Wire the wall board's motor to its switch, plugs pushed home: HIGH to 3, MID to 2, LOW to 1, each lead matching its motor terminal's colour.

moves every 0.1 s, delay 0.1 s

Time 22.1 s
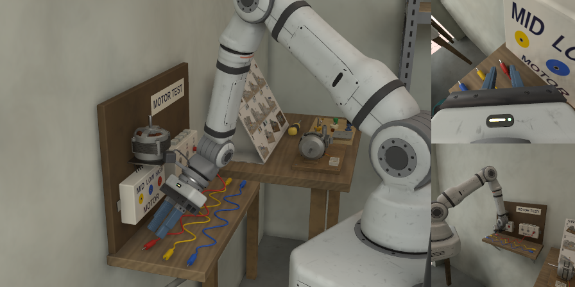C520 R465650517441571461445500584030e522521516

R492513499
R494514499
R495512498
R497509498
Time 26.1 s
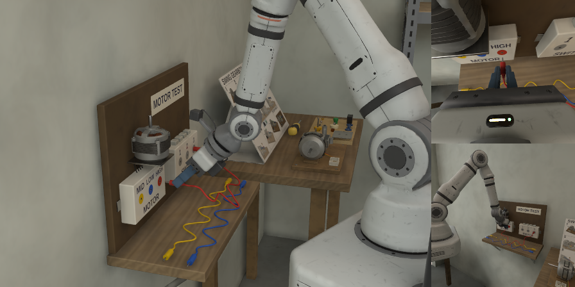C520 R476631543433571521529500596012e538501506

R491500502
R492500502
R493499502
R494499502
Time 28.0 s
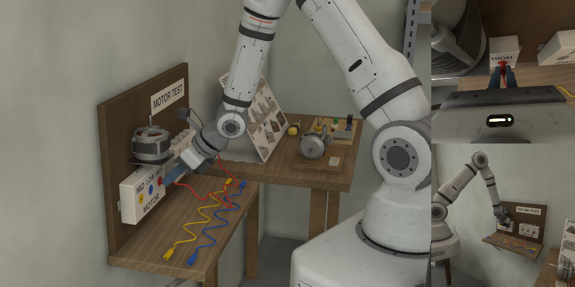C520 R470631544434572521529499596012e535503505

R501500499
R502500499
hold
hold
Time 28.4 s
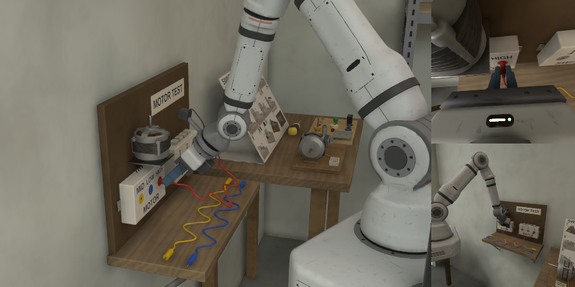C520 R470631544433571521529499596012e535503506

R501500499500500500510
R500500500
hold
hold
hold
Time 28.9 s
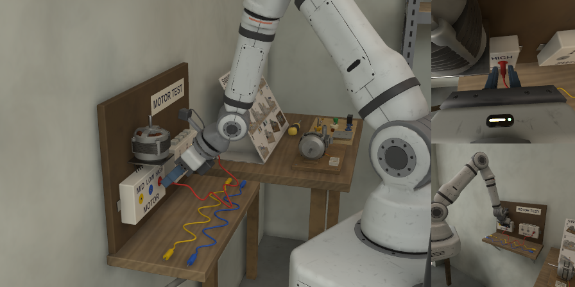C520 R470631544433571521529499596022e535503506

R506491496500500500506
R512484491500499500500
R515480483500492500500
R513482476500485500500
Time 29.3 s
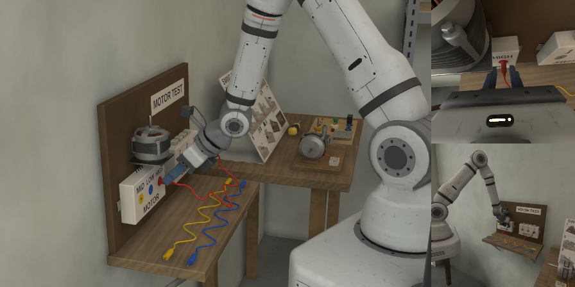C520 R473627542433571520528499596028e539499502

R508487471500481500500
R505491468500479500500
R502497466500479500500
R500500466500479500500
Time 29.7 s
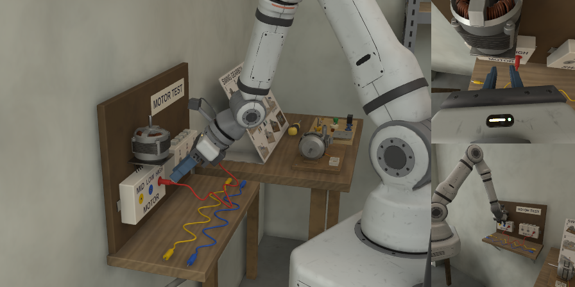C520 R476622530430571502502499600028e544495500

R499504465499479500500
R498507466499478500500
R498513470500478500500
R498519474500479500500
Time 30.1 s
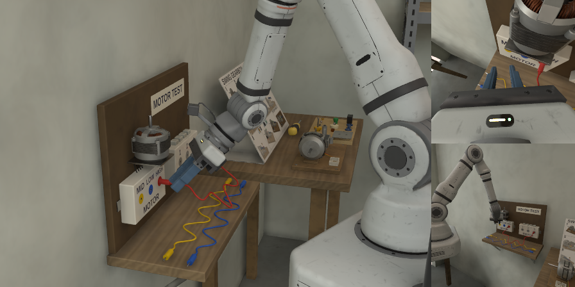C520 R476624517432571481473499596028e541497501

R498525480499479500500
R499529486499479500500
R499532491500479500500
R500533494500479500500
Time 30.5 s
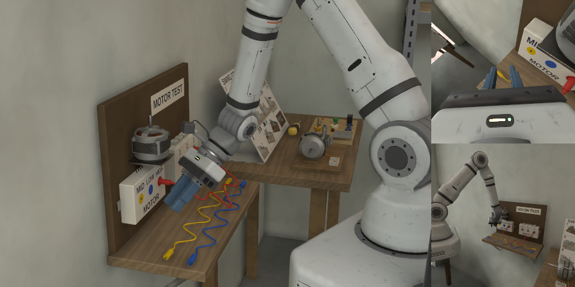C520 R475634509440571462446500584028e532507509

R500531496500480500500
R501529499500481500500
R501523499500486500500
R500516499500492500500
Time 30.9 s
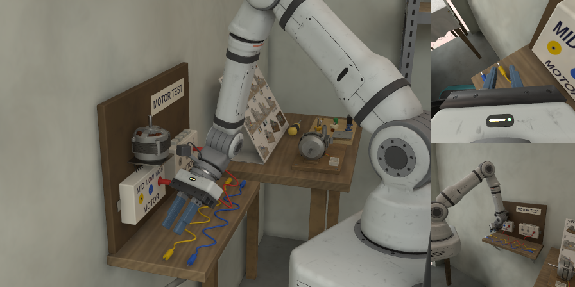C520 R475646508453570447425500566028e525518516

R499509498
R499505498
hold
R500500500
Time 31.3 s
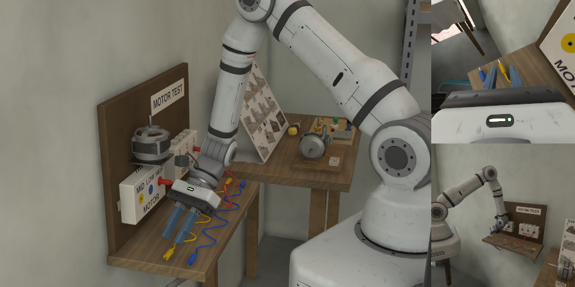C520 R475650507455570445423500563028e523521517

hold
hold
R498508497
R496515495
R495518494
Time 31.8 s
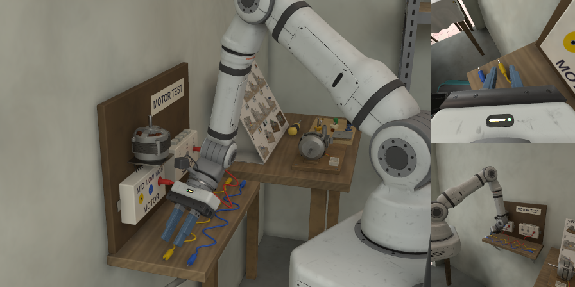C520 R475652507455570445423500563028e523521517

R496513496
R499507497
hold
hold
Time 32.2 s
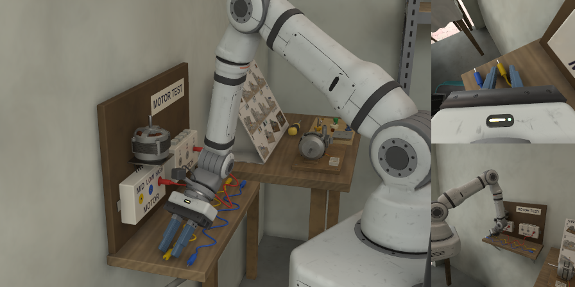C520 R473656505455570445423500563028e520526518

R500501499500500500472
hold
hold
hold
hold
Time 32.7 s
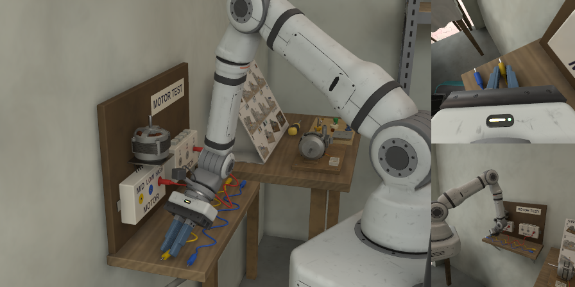C520 R473656505455570445423499563012e520526518

hold
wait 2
R499492500
R498484501500502499500
R498479502500508500500
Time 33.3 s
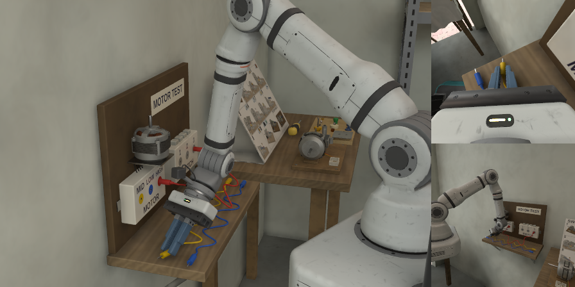C520 R473653505454570446423500564012e521523516

R499482502500515500500
R499484503500519500500
R499485503500519500500
R501485504500519500500
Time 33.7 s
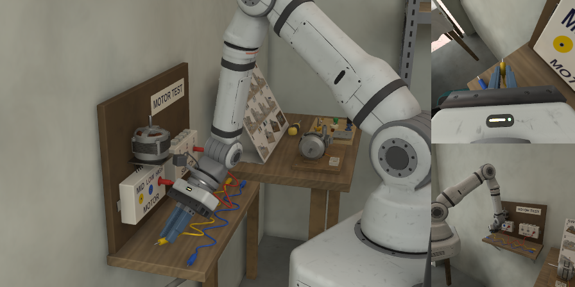C520 R472647507443571457440500580012e525516513

R502485504500519501500
R502486505500520501500
R503486505500520500500
R504487506500519500500
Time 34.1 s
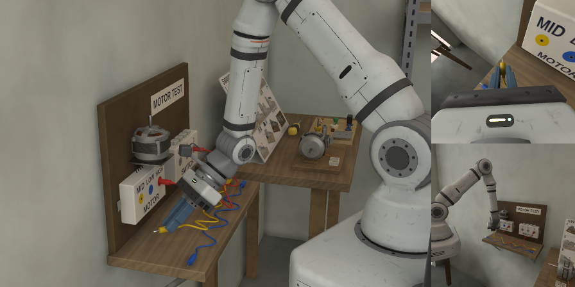C520 R473642508434570472461500592011e527511509

R505486506500519500500
R505487507500519500500
R505487507500520500500
R504488508500520500500
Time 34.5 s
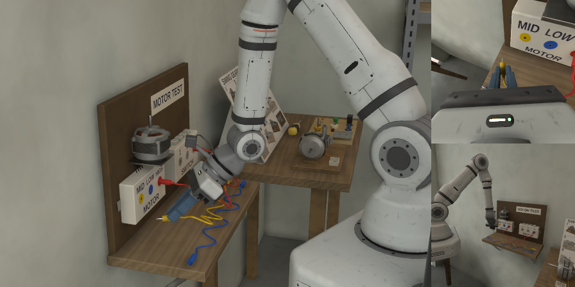C520 R475636511429570493490500599011e531503502

R501488509501519500500
R497489509500519500500
R493491509500519500500
R490494508500517500500
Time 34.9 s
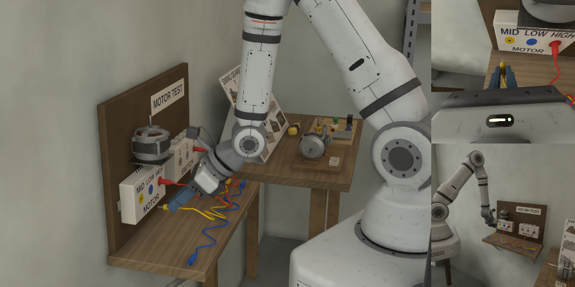C520 R475632515430571512516500599011e532499495

R488496507500514501500
R488498506500509501500
R490499504
R492499503
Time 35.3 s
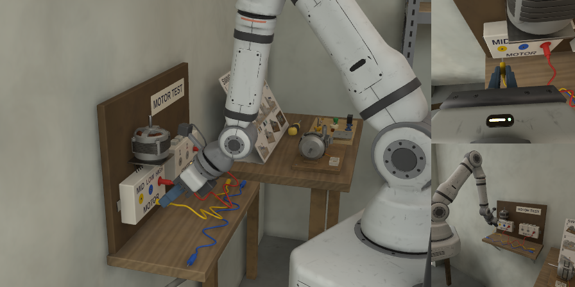C520 R470631517432570521530499596011e530499491

R495499501
hold
R499500500
hold
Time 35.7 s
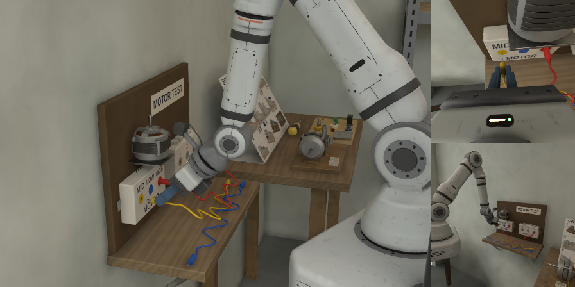C520 R469631518432570521529499596012e529499491

hold
hold
R496500502
R492500503
R491500503500500499500
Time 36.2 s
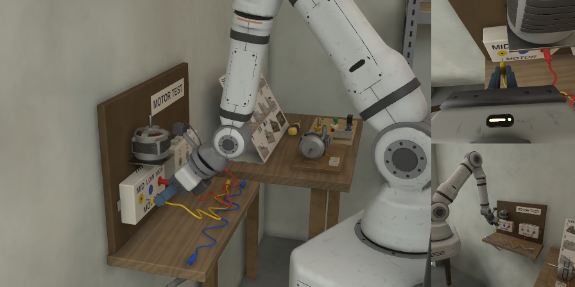C520 R468631518432570521529499596012e529500491

R493499502
R494499502
R494500502
hold
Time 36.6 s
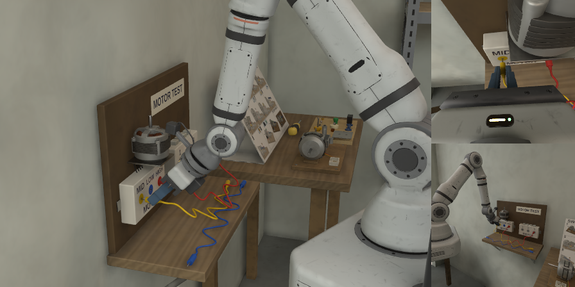C520 R465631519433571521529499596012e528500491

hold
hold
R495500501
R492500502
R490500503
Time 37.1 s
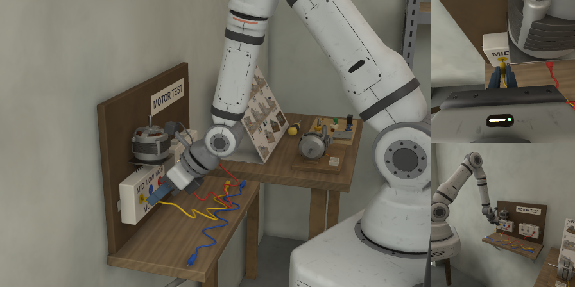C520 R464631519433571521530499595012e528500491

R491500503
R489500503
R487500504
hold
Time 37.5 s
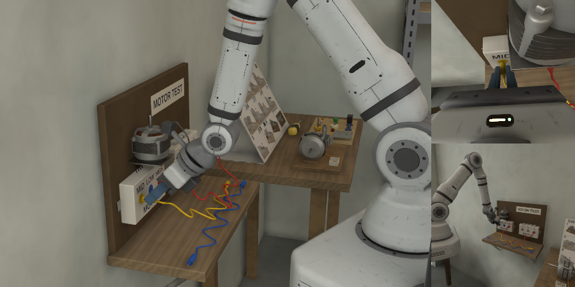C520 R462631520433571521530499595012e527501491

hold
hold
R496500501
R501500499
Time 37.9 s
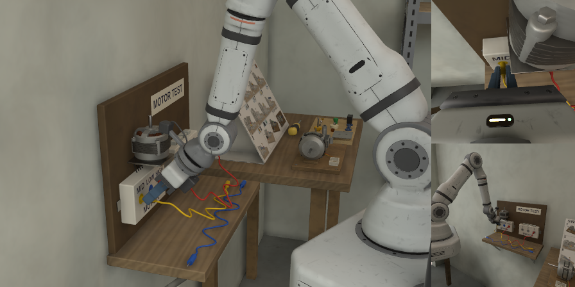C520 R462631520434572521530499596012e527501491

R502500499
hold
hold
R501500500500500500510
R500500500
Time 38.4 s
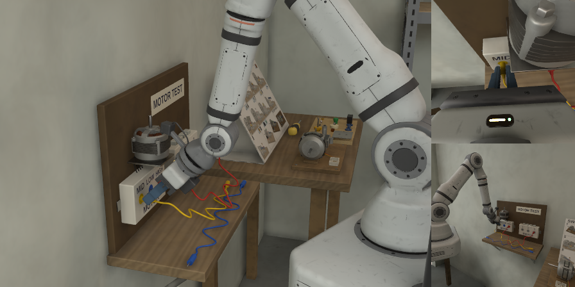C520 R462631520432571521529499596012e527501491

hold
hold
hold
hold
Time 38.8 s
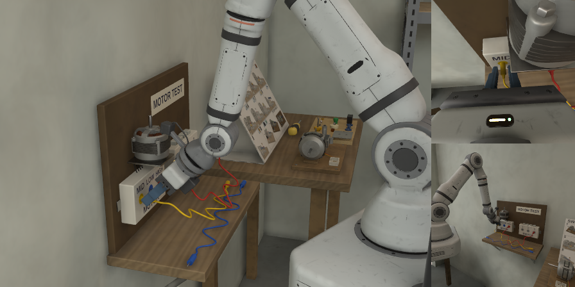C520 R462631520432571521530499596022e527501491

hold
R507493501500500500507
R514486505
R524481518500505500500
R530482532500510500500
R533486544500514500500
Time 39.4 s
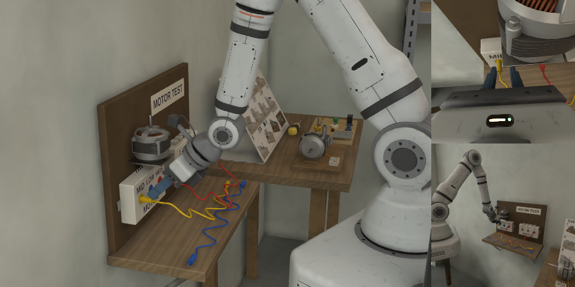C520 R467626523433571523531499595029e533497491

R532491550500515499500
R530495552500516499500
R528496553500516499500
R528498554499516499500
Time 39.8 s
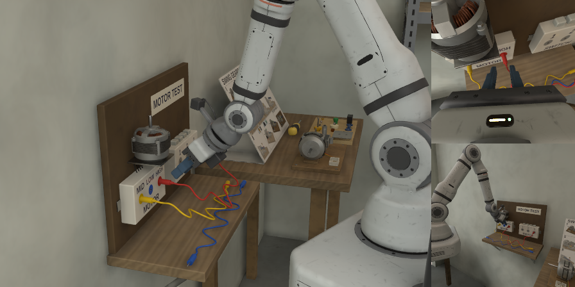C520 R481622544440571537552499586029e543494497

R527499554499516499500
R526501554500515499500
R526502554500515499500
R527503554500516499500
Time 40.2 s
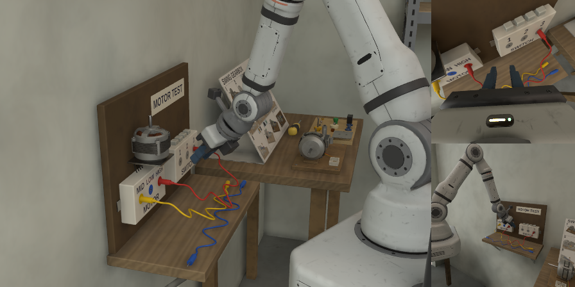C520 R492622565450572548568499573029e547497505

R526504554499516500500
R526508552499516500500
R525512552500516499500
R523521548500516499500
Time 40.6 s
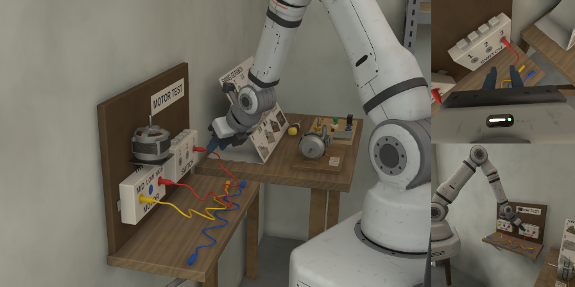C520 R502625587462573556583500556029e548502514

R520531542499515499500
R516541528499515499500
R511545514500514500500
R503540498500512500500
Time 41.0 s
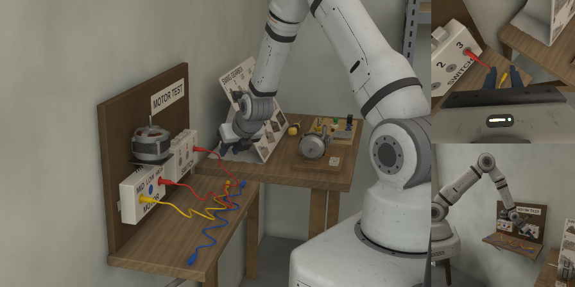C520 R510638602475574562593500538029e544514526

R498530488500509500500
R496517487500506499500
R497510490
R497506494500501500500
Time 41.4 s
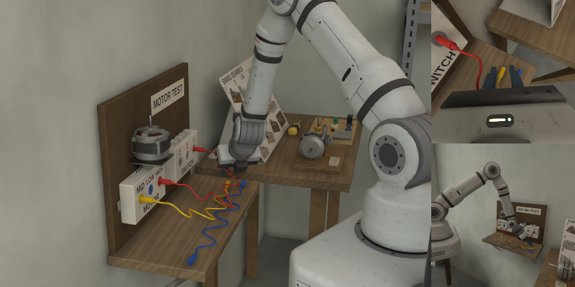C520 R509648598483574565596499527029e538520528

R498504496
hold
hold
hold
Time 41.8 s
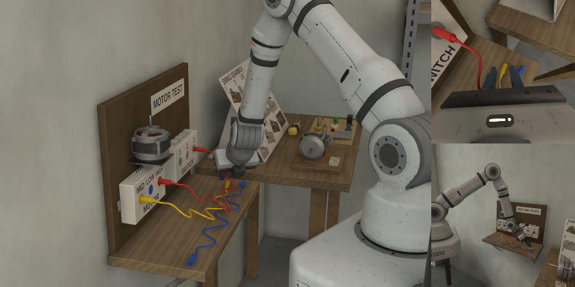C520 R509650597483574565596499527029e538520528

R499504501500504500500
R497509503500507500500
R497513504500506500500
R498514505
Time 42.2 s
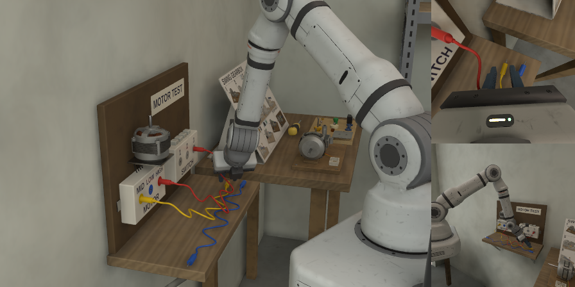C520 R508653598487574566598499520029e535523529

R500512504
R500509503
R500504502
hold
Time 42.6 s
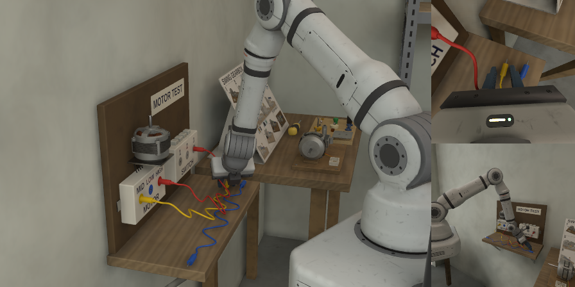C520 R507657599487574566598499520029e534527530

R500501500
R500501500500500500471
hold
hold
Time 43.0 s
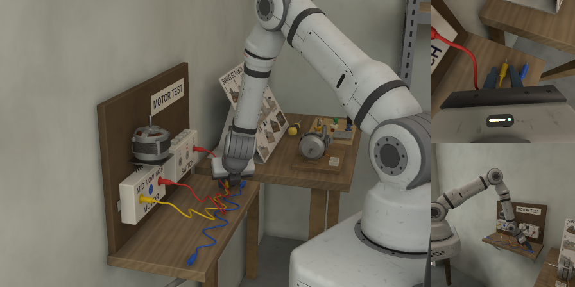C520 R508657599488574566598499520018e534527531

hold
hold
hold
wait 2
R498491500
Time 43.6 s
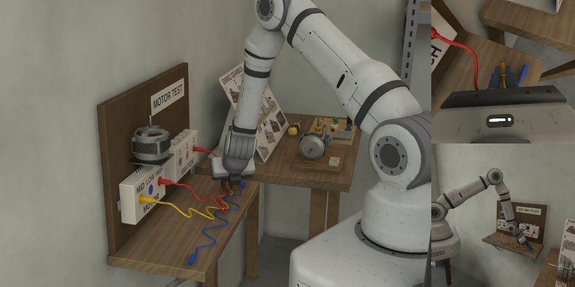C520 R508657599487574566598499520012e534527531

R496482500500498500500
R496472501500492500500
R496469501500485500500
R496468501500481500500
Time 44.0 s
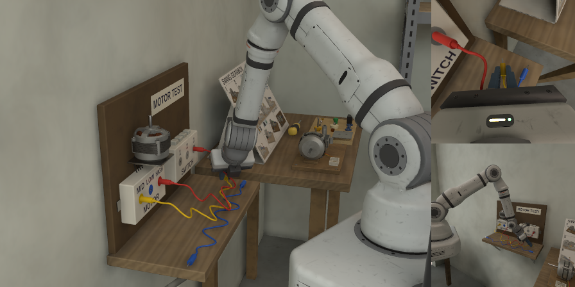C520 R506648600481574564596499529012e538519528

R496468499500479500500
R497468498500479500500
R498468498500480500500
R497469496500480500500
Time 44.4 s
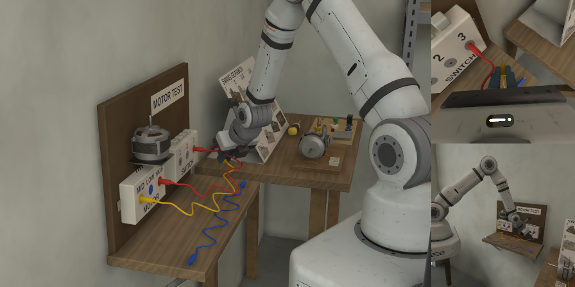C520 R505635599464574556584499555012e547510524

R497470493500480500500
R496474487500480500500
R495478481500480500500
R492488475500480500500
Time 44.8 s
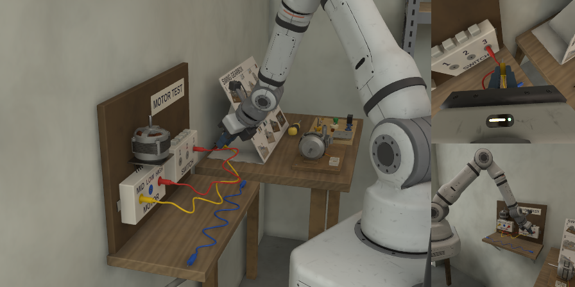C520 R503624595450574545566499575012e554504520

R491499472500480500500
R489512476500479499500
R488519485500480499500
R483519495499482500500
